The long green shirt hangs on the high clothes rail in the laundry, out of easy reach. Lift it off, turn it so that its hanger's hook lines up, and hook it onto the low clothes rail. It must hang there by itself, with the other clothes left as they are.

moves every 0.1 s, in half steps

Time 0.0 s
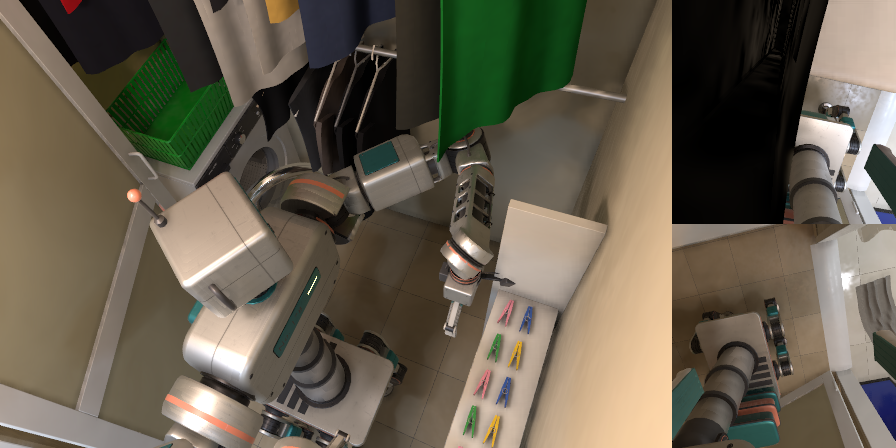C557 R448767273500600500458500409144e374713235 L521796371500600500458500409144e531755451

L500500500500500500486
L483504502498498504500
L454508506495496510471
L424514512492492518500
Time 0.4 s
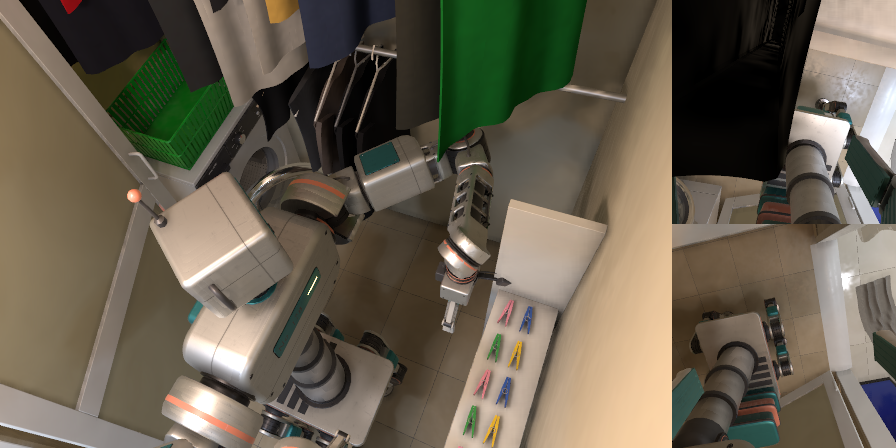C557 R448767273500600500458500409144e374713235 L517797371497600498459497409115e532757451

L400514517489490523485
L384512524490486531500
L371504530489482539483e502584520
Re500500500 L367494534492476548500e499596517
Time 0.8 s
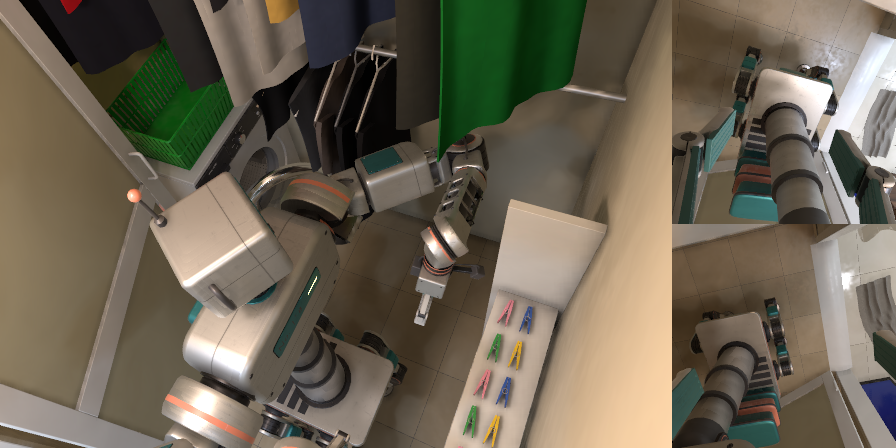C557 R448767273500600500458500409144e373713235 L500799374483598492467487407088e532767454

L368482536496474555483
L379466536498474561500
L394454531502474562484
L409440525504476564500
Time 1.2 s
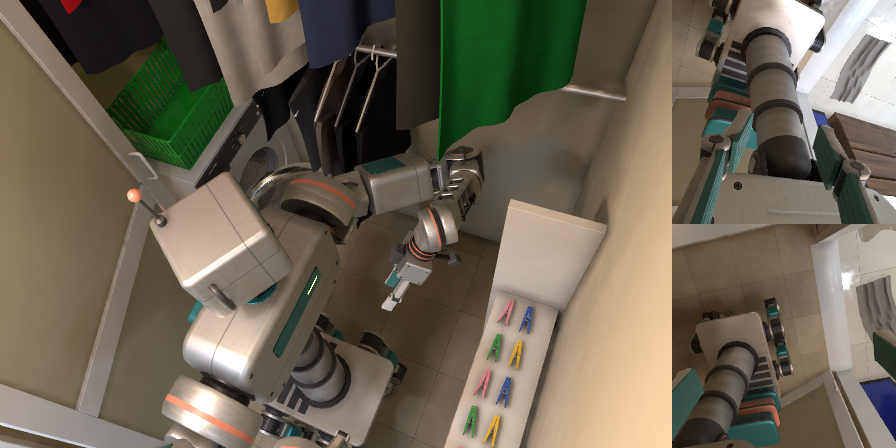C557 R448767273500600500458500409144e373713235 L478793380452586484490477403057e531782457

L424430520505478565500
L438420515505482565500
L451412512505484565500
L466404510506484567500
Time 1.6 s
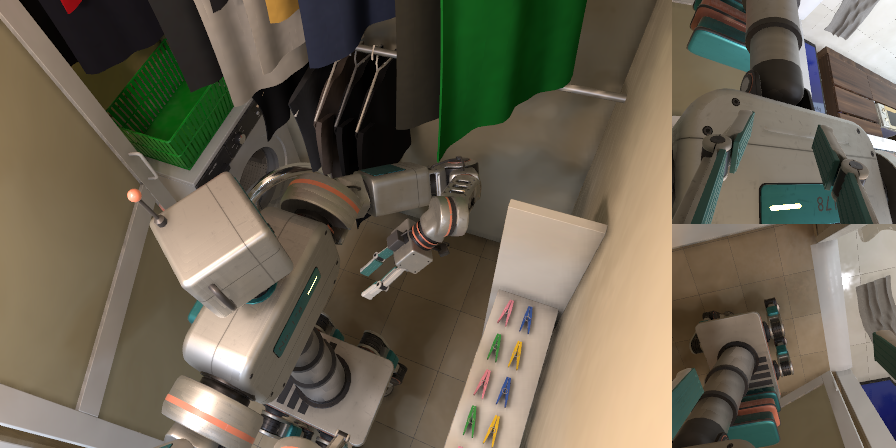C557 R448767273500600500458500409144e373713235 L468780383427565480509479403057e529793457

L474398507506486567500
L486394505506488567500
L493390504506490567500
L501388501508490568500
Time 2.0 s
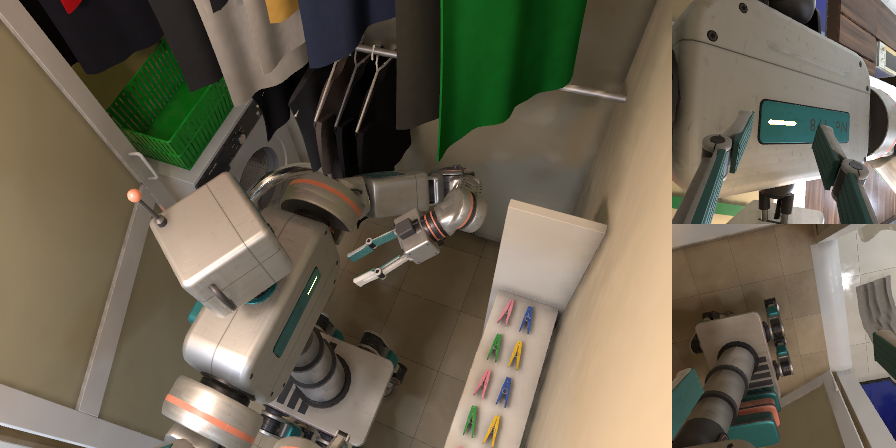C557 R448767273500600500458500409144e373713235 L465763384410535475522488403057e527802457

L506386500508490568500
L511386498509490567500
L513384494509490567500
L518384490512490567500
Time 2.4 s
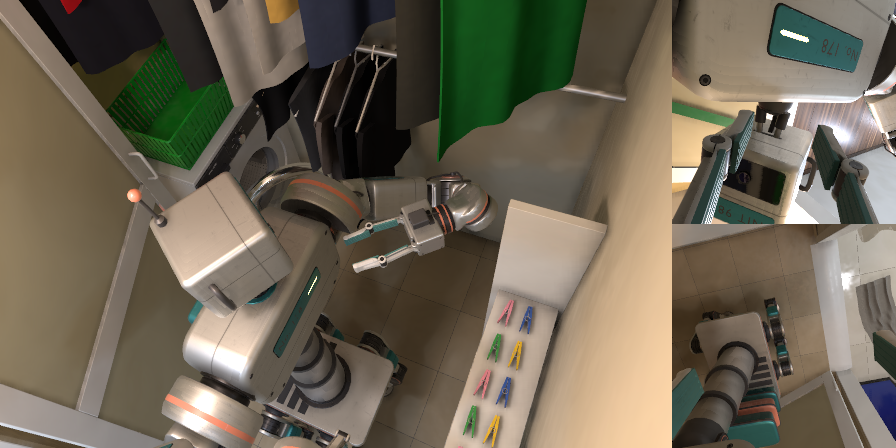C557 R448767273500600500458500409144e373713235 L466744384404502471529503404057e525808455

L519382485512490567500
L522380483515492567500
L524378479515494567500
L528376475515494567500
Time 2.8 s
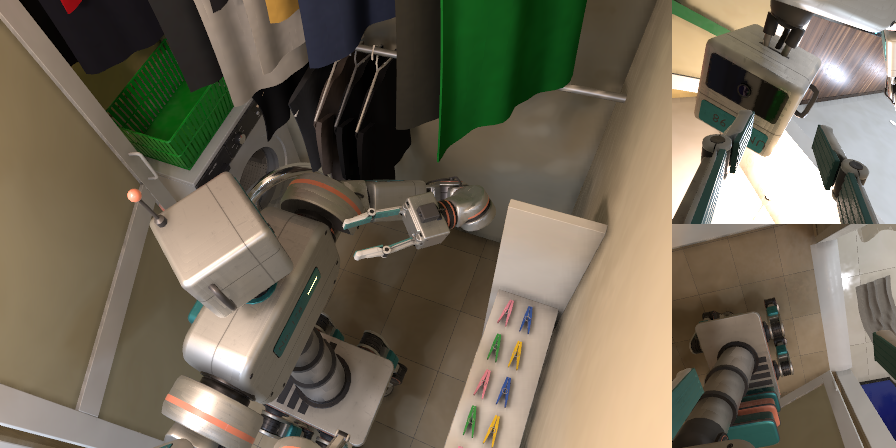C557 R448767273500600500458500409144e374713235 L469725381411470465529522407057e524812454

L533376473512494567500
L540374472512494567500
L544374474511494569500
L551372476511494569500
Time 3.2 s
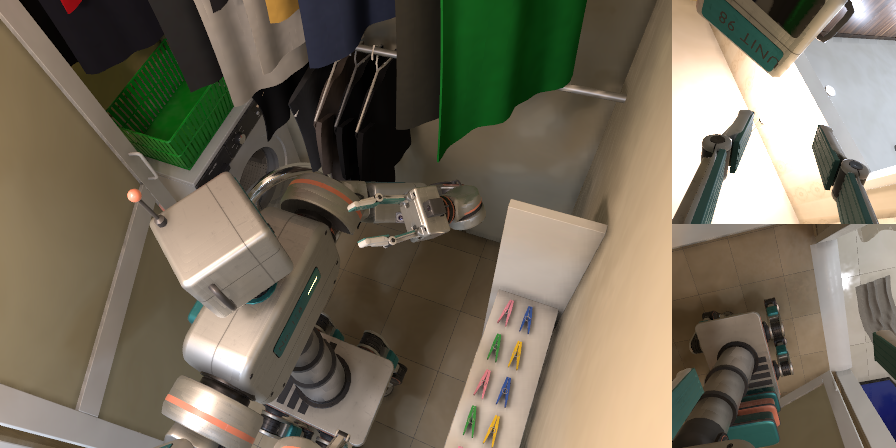C557 R448767273500600500458500409144e374713235 L475704376428443460520538410057e525811451

L558374478508494568500
L565376479505494568500
L570380482505494568500
L576384486503494570500
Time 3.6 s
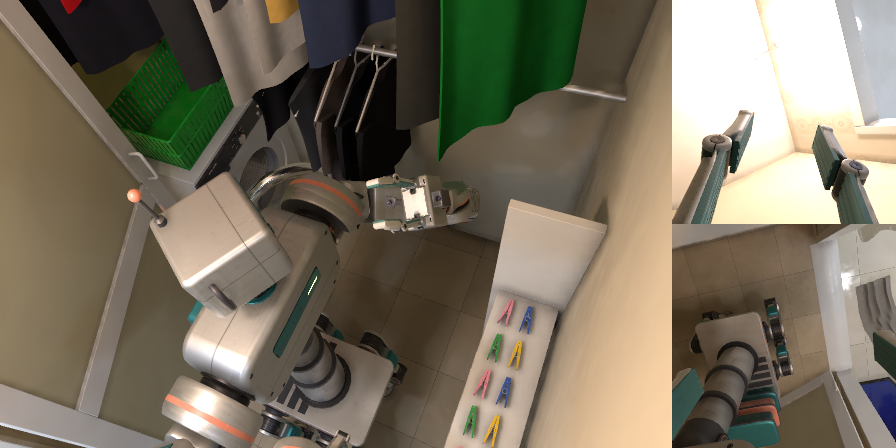C557 R448767273500600500458500409144e374713235 L486684373455422456506547412057e528807446

L580390490503492570500
L583400493502492568500
L582410496501490567500
L581422500499488565500
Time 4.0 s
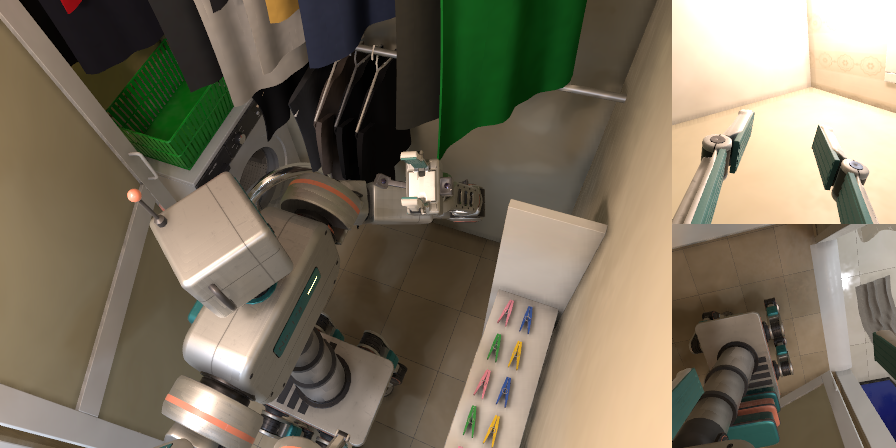C557 R448767273500600500458500409144e374713235 L497669373484413454493548412057e531798440

L579432504500484562500
L576444512498480561500
L571456519498478558500
L569468529497472556500
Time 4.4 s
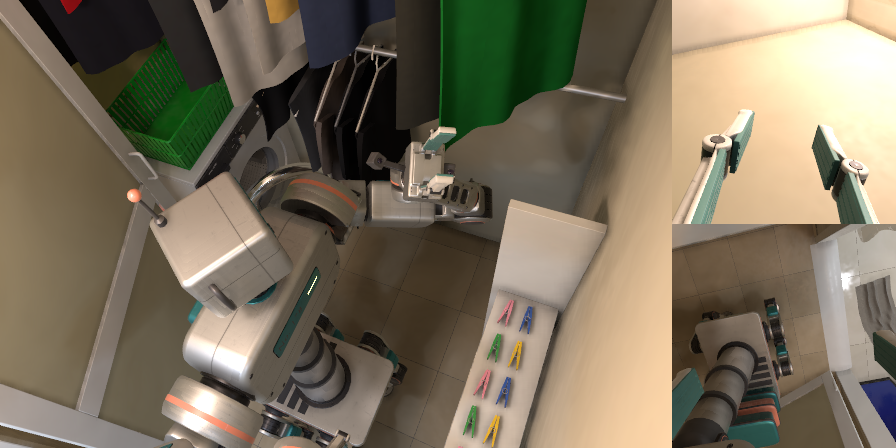C557 R448767273500600500458500409144e374713235 L511658375523414455486543411057e534787432

L566478540494468554500
L565488554490462552500
L564500568488456549500
L564512577482452546500
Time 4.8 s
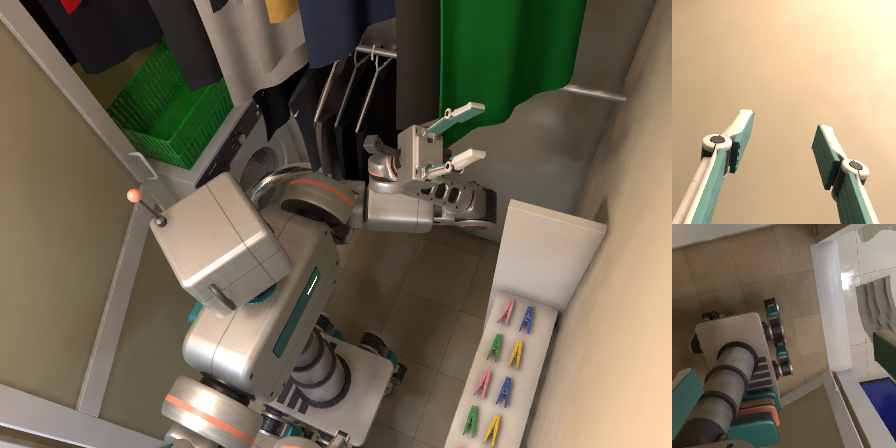C557 R448767273500600500458500409144e374713235 L522656384554422468494535406057e534776423

L562522584479450543500
L556530586475450538500
L548538586471448534500
L534542580467448529500e487492450
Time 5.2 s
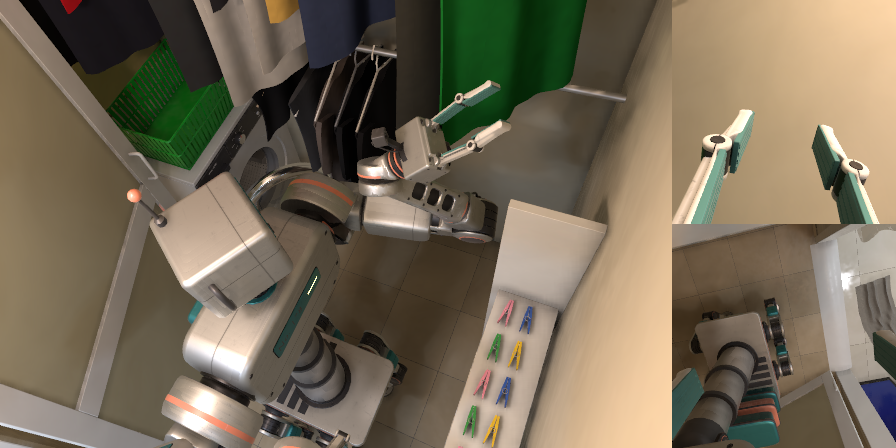C557 R448767273500600500458500409144e374713235 L530660396573432492511524404057e532773412

L517544573465446524500
L497540562464448514500
L480534550464452505500
L477526534472464501500
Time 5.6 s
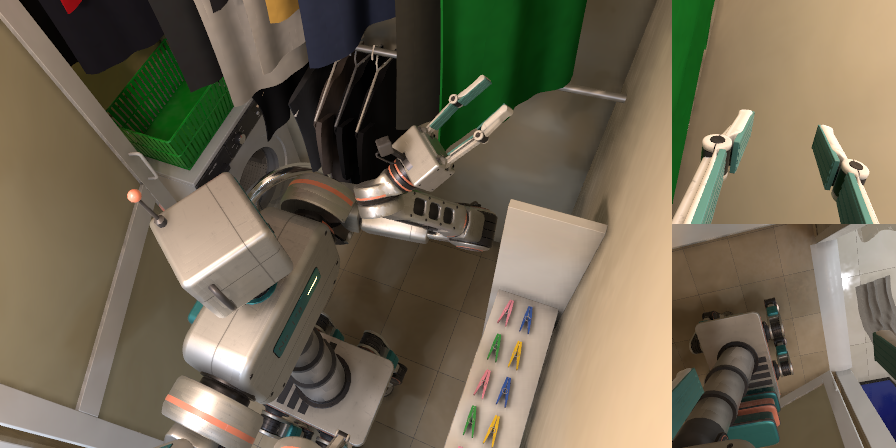C557 R448767273500600500458500409144e374713235 L531668408576442530540505408057e531772407

L484514518
hold
L497502503497496500500
hold
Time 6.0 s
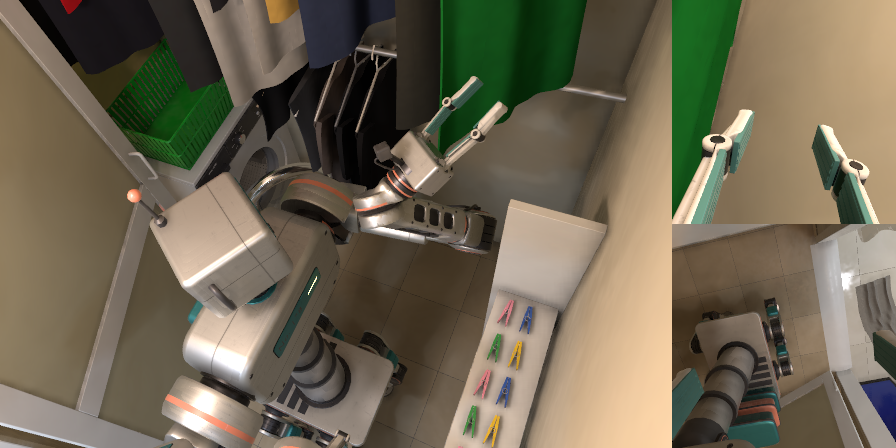C557 R448767273500600500458500409144e374713235 L529669409574443537545500411057e530772405

L500500500
hold
L493500501
L467504505501498499500
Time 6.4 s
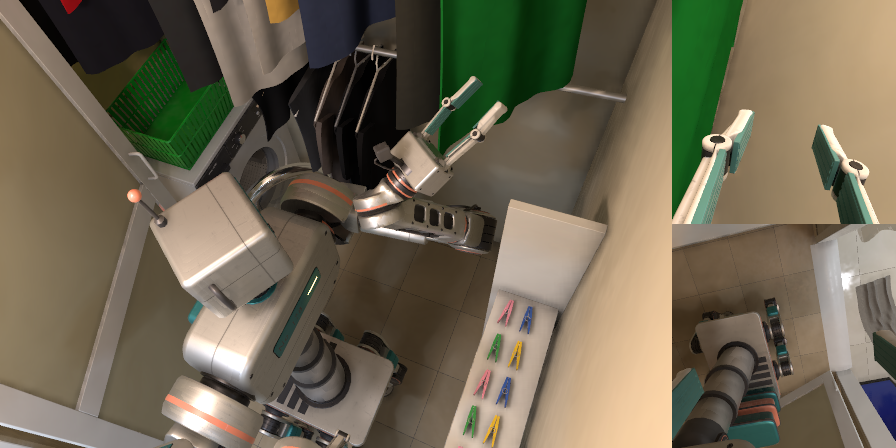C557 R448767273500600500458500409144e373713235 L529669410573443538546500411057e530772405

L436508512501494499500
L411512527503492497500e487472471
L400514542500490497500e490462477
L405516562500490497500
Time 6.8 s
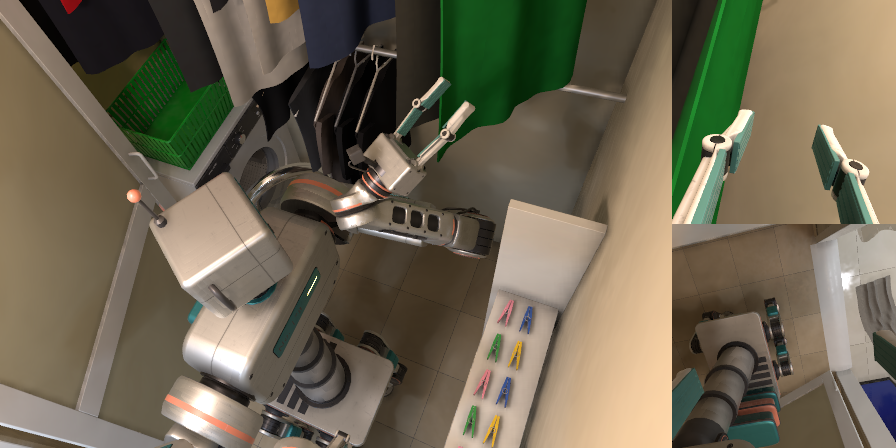C557 R448767273500600500458500409144e374713235 L515671414571442540549500413057e528768401

L418518574500490497500
L432518577500490497500
L450516570500492497500
L468510548
